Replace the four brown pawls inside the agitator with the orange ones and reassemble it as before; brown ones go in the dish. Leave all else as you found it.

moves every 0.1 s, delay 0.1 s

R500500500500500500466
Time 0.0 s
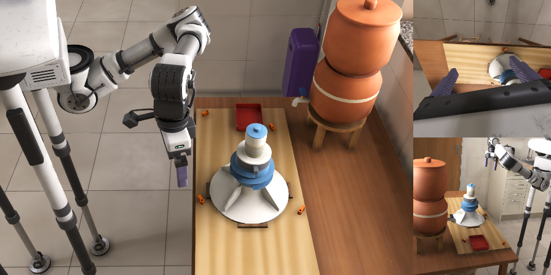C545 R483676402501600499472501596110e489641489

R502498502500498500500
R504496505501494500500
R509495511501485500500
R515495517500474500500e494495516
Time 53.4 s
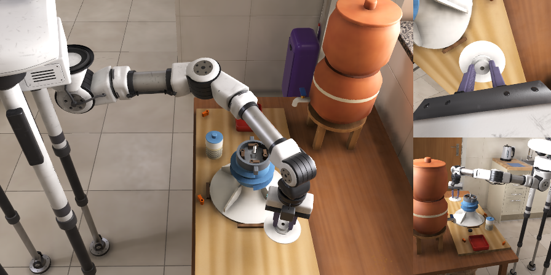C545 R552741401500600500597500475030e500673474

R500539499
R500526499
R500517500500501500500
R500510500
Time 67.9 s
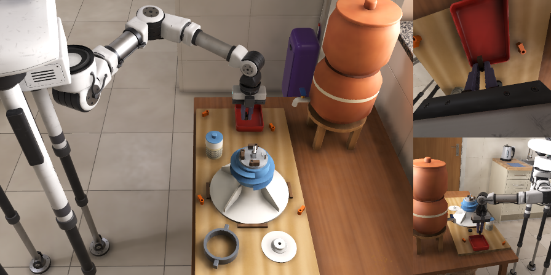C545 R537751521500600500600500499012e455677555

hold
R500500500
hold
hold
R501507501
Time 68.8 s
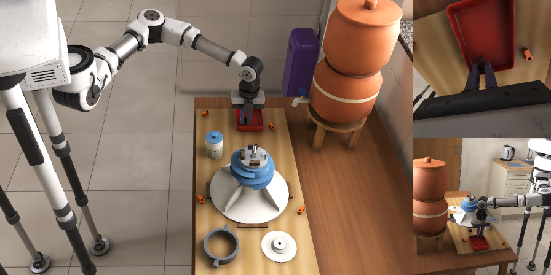C545 R537757522500600500600500499012e455680555

R499509500
R500504500
hold
hold
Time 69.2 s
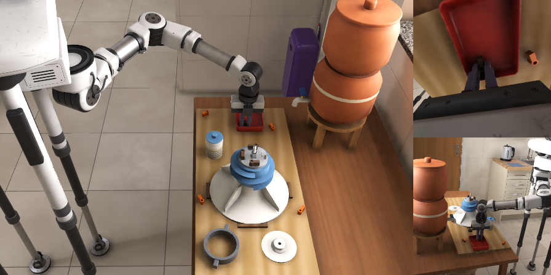C545 R537761522500600500600500499012e456682555

hold
R500500500500500500510
R500500500500500500507
hold
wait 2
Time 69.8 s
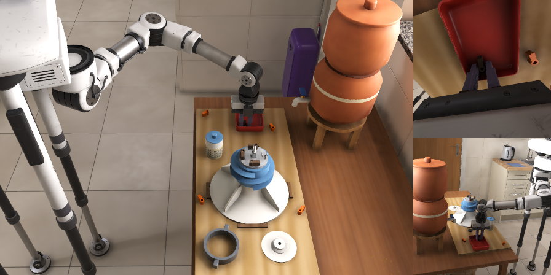C545 R537761522500600500600500499022e456682555

hold
R500498500
R500494500
R500488500
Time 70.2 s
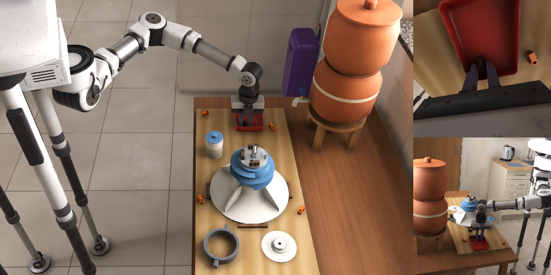C545 R537761522500600500600500499019e456682555

R500481500
R505479500500498500500
R514482499500495500500
R528488497500489500503
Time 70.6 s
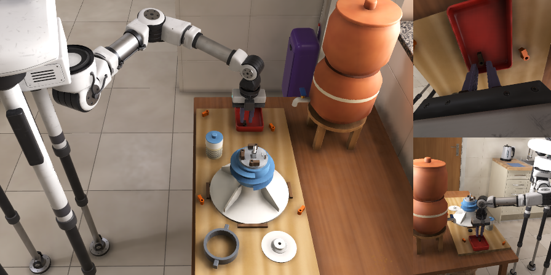C545 R538754522500600500600500501019e455678555

R542494495500481500500
R548500494500477500500
R547504495500478500500
R537506497501484500500
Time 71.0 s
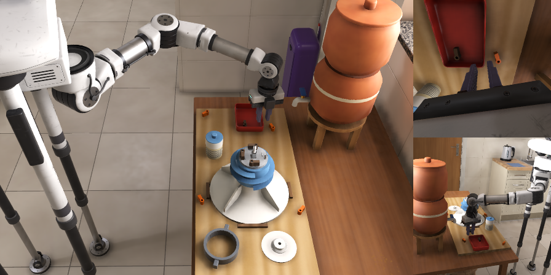C545 R555752520500600500597500526022e467679547

R524507498501491500500
R512507499501496500500
hold
hold
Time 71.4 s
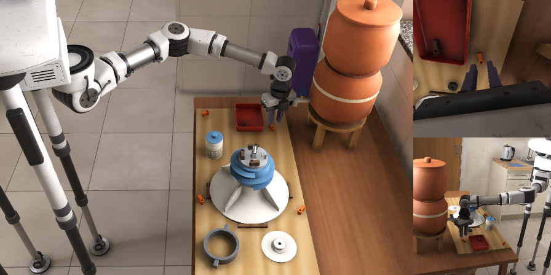C545 R563754519500600500593500538022e476681538

hold
R499507498500500500500
R499514497500499500500
R498519497501499501500
R499519498
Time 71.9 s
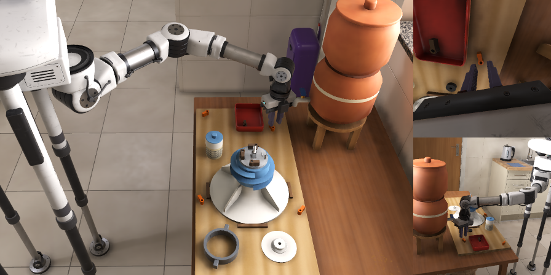C545 R563756519501600499592500539022e476683539

R499515498
R500511498501501501487
hold
hold
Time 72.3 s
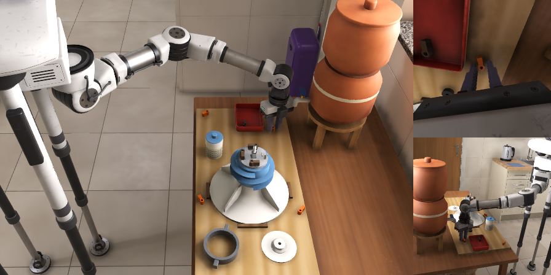C545 R563762519501600499592499540022e476686538

hold
hold
hold
R500500499
R500494499502501501496
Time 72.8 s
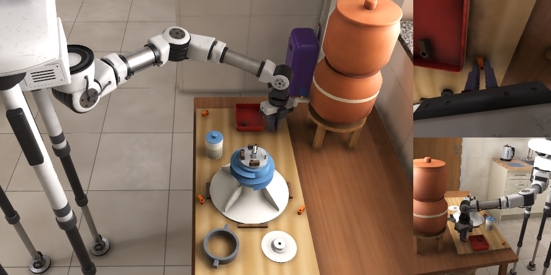C545 R563762518501600499592499540012e476686538

R500486499
R501470499
R500457498
R496452493501502500500
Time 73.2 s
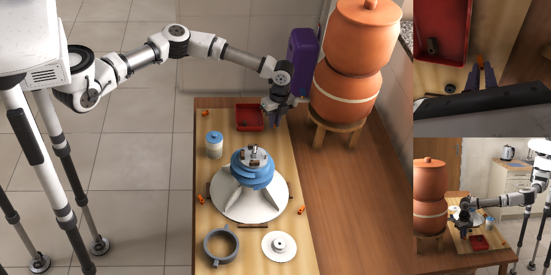C545 R563755519500600499591500541012e476683539

R490455484501504500500
R484455472501506500500
R478454464501507500500
R476455459500508501500
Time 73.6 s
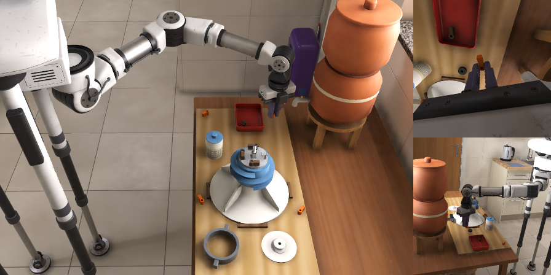C545 R558737511500600500593499535012e473673540

R476458456500509501500e497478498
R479461452500510501500
R481463449499510500500
R483466446499510500500
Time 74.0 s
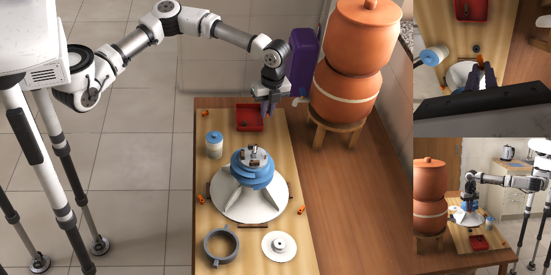C545 R549721493500600501597500523012e471663540

R486469444500510501500
R489473441500510501500
R493477440500510500500
R496484440500508500500
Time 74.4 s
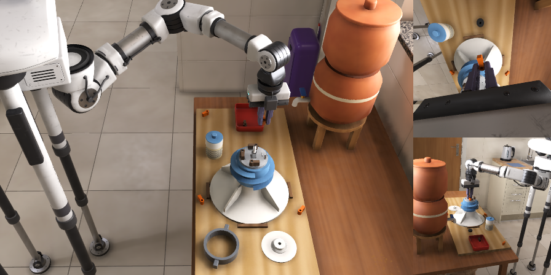C545 R543709469500600500600500509012e476656532

R500491443500506500500
R502502454500504500500
R503512469499503500500
R502520485
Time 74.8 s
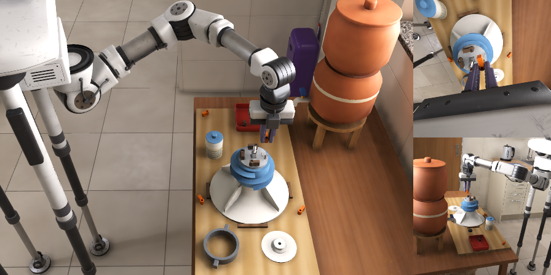C545 R543707449500600501600500501012e484653519

R501522495
R500518500
R500512501
R500505500
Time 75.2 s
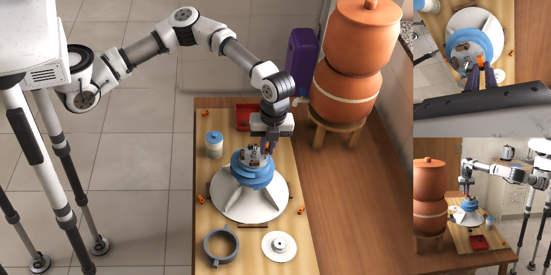C545 R543715446500600500600500500012e487657517

hold
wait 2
R500501500500501500500
R500503500500502500500
R500505500500502500500
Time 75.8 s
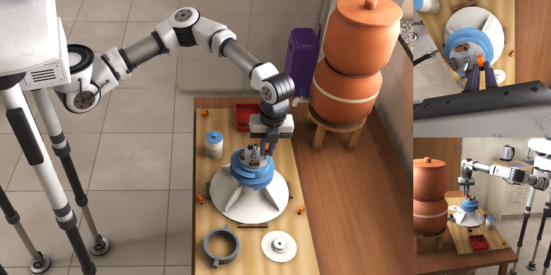C545 R543716446500600500600500500012e487658517

R500505500
R500505500
R500505500
R500505500
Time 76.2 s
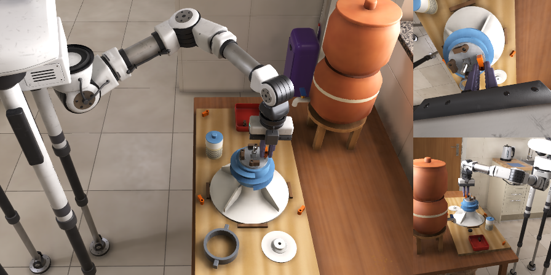C545 R543717446500600500600500498012e487659517

R500505500
R500505500
R500505500
R500504500
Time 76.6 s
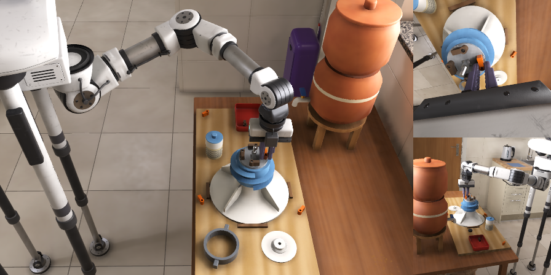C545 R543719446500600500600500498012e487660517

hold
hold
R500502500500501500510
R500502500500501500509
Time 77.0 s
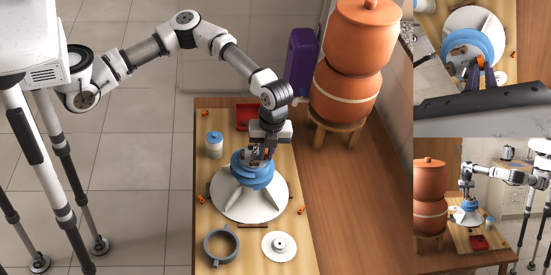C545 R543720446500600500600500498012e487660517

hold
hold
hold
hold
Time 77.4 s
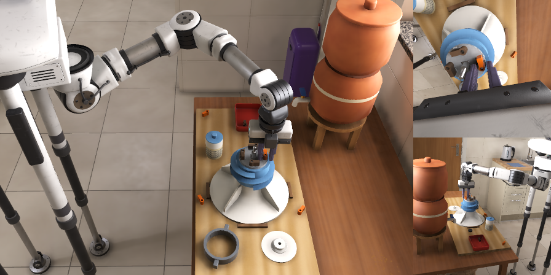C545 R543721446500600500600500497021e487660517

R499496500e500502501
R500489500
R500480500
R500469500
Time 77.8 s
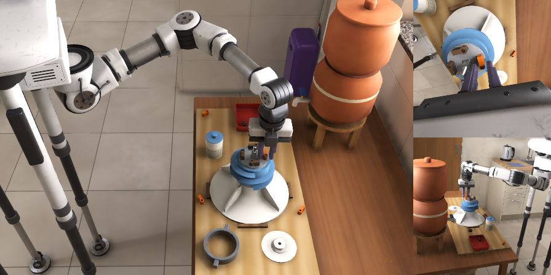C545 R543718446500600500600500497021e487660518

R497464501
R491470503501499500500
R482479506
R471486508500498500500
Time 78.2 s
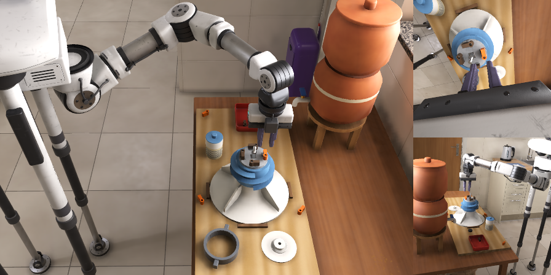C545 R541706447500600500600500498021e485654517

R466492509
R470503508500498501500
R479512506
R490515503
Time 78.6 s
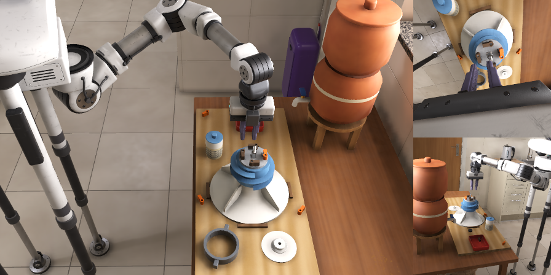C545 R529704450500600500600500501021e479650525

R496511502
R499505500
R500502500
hold
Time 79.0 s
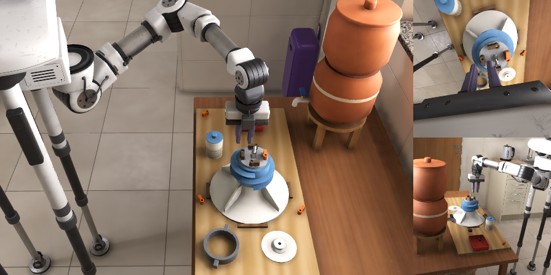C545 R527708451500600500600500501021e478651527

hold
R500505500500501500500
R500511500500502500500
R500519499500502500500
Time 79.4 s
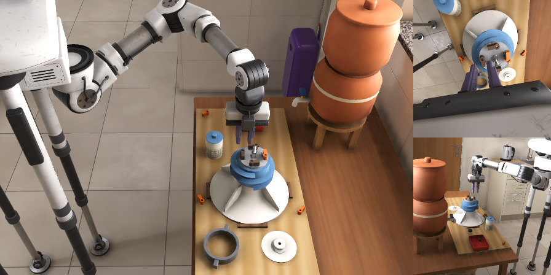C545 R527709451500600500600500500021e478652527

R500523499500502500500
R500522500e503513503
R500517500
R500512500
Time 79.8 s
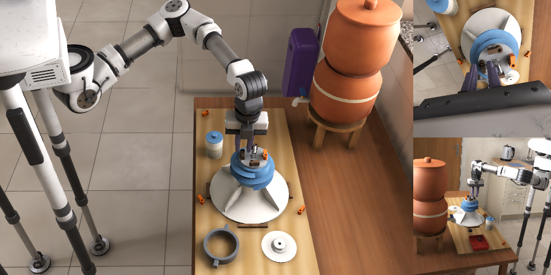C545 R527718451500600500600500498021e480656527

R500507500500500500488
hold
hold
R500500500
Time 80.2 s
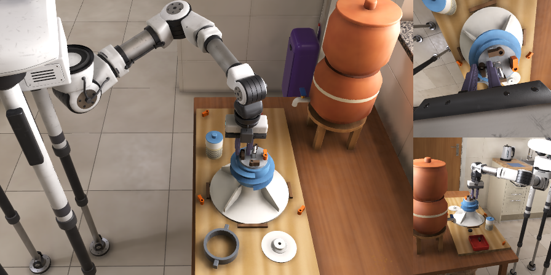C545 R527720451500600500600500498013e480658528

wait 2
R500500500500500500496
R500497500
R500493500
R500486500
R500482502
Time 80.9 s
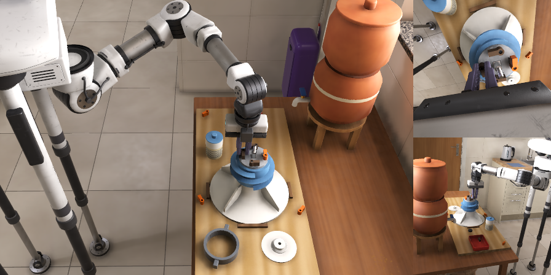C545 R527719451500600500600500498012e480657528

R499481509
R498484520
R497492536
R497502549
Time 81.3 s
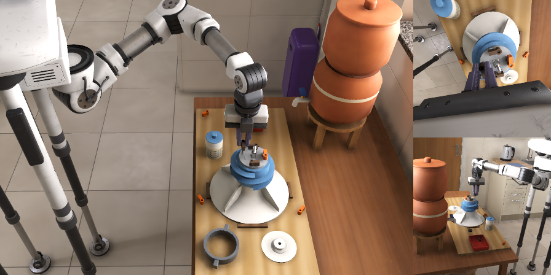C545 R527712455500600501600500498012e477654530

R500512557499500500500e470511535
R503518559e472516532
R507524558500499500500e475519528
R510527556
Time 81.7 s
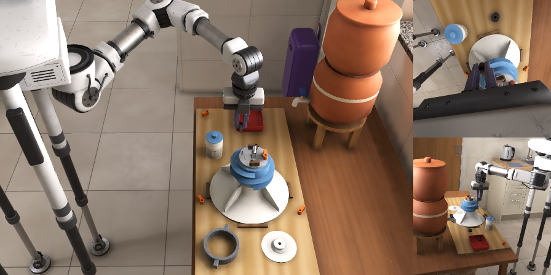C545 R527716479500600499600500498012e464659546

R513530555
R515532554
R518535551
R520537548
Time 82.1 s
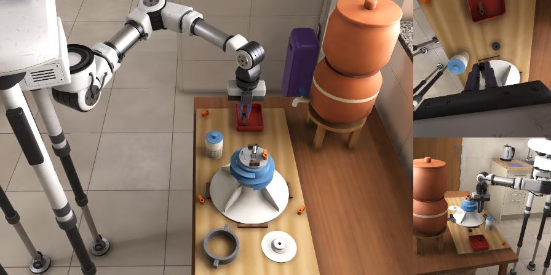C545 R532727498500600500600500499012e459665551

R522538546
R522538542
R520535534
R517531526
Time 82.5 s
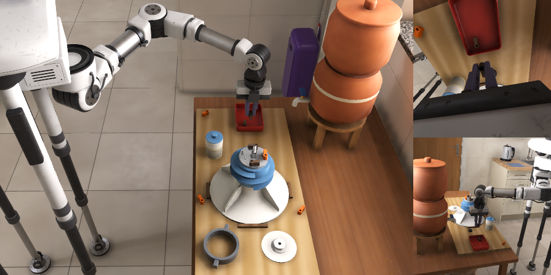C545 R541742517499600500600501499012e458674553

R512523516
R508515508
R503508502
hold
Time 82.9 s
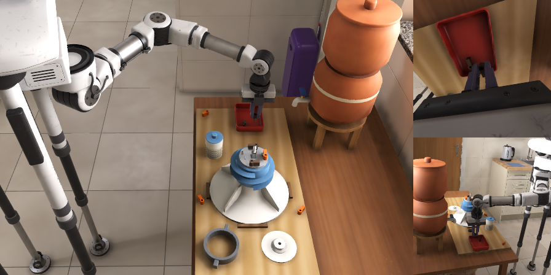C545 R546752525500600500600500499012e461680551

R500500500
hold
hold
R500506500
R500514500
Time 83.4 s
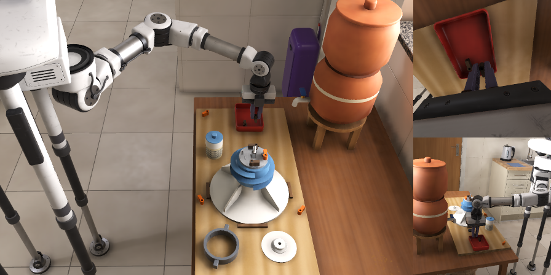C545 R546753525500600500600500499012e461680551

R500519499
R500519499
R499515500
R500510500
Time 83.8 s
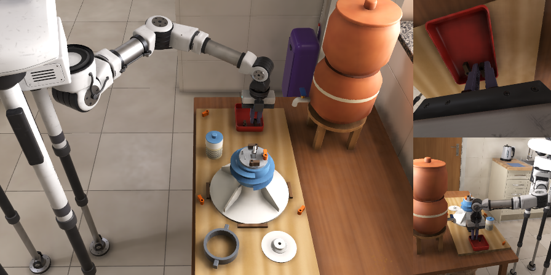C545 R546759525500600500600500499012e462683551

hold
R500502500
hold
hold
R500500500
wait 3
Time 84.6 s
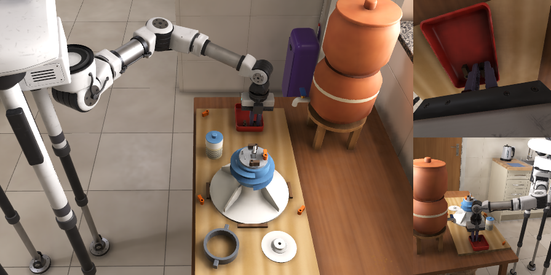C545 R546761525500600500600500499012e462684551

R500500500500500500510
R500500500500500500507
hold
hold
hold
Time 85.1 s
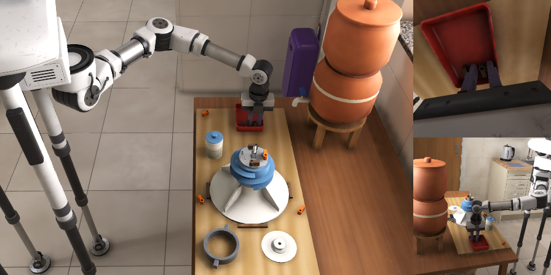C545 R546761525500600500600500499021e462684551

R500497500
R500491500
R500483500
R497478501500501500500
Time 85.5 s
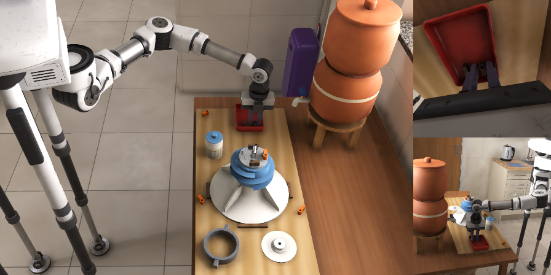C545 R546759525500600500600500499019e461684551

R490478504500504500500
R479481508500510500521
R465486512499518500500
R454492515499525500500
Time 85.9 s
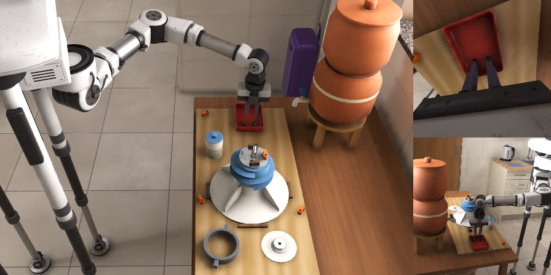C545 R540751527500600501599500489019e457679554

R449497517499531500500
R448500518500535500500
R447503518500535500500
R450506516500531500500
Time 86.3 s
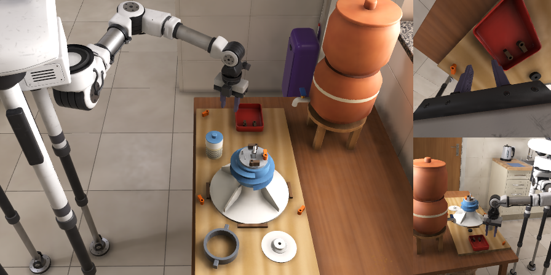C545 R520749534501600500586500448040e438676562

R457508514499523501500
R468509510499515501500
R480509507500508501500
R490508503500504500500
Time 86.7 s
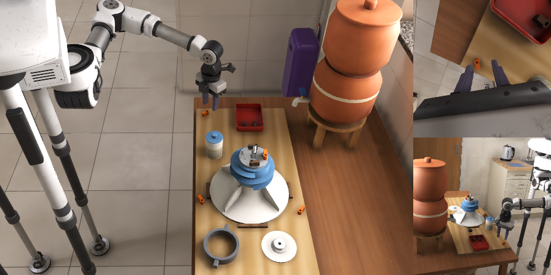C545 R504753539500600500567500426040e421676566

hold
hold
hold
R499506503500501500488
R499512504500502500500
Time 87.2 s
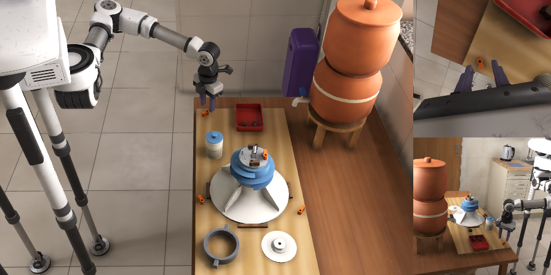C545 R503754540500600500565500424040e418677567

R499517504
R500517502500501500500
R500514500
R500508500500500500481
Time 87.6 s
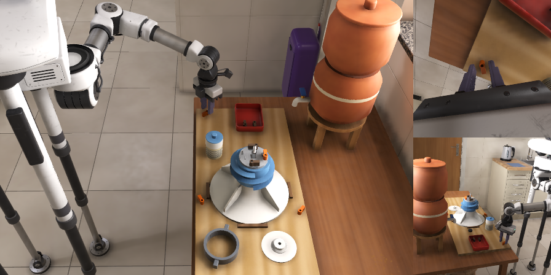C545 R503761541500600500564500423028e419680567

R500503500
hold
R500501500
R500500500
R500495500500500500496
